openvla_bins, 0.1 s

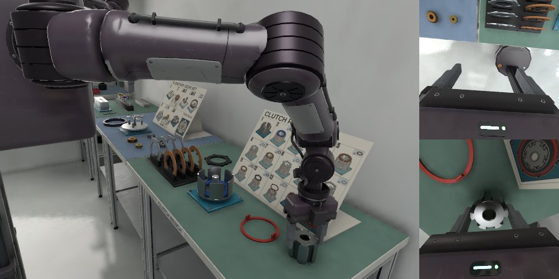R 234 251 673, -3 94 33, 98 -3 17, 68. L -318 -204 1039, -4 94 33, 54 29 -79, 110. Base. Camera 495, 3 -94 -33

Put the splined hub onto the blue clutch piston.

128 126 127 128 128 128 135 128 128 128 128 128 128 255 128 128 128
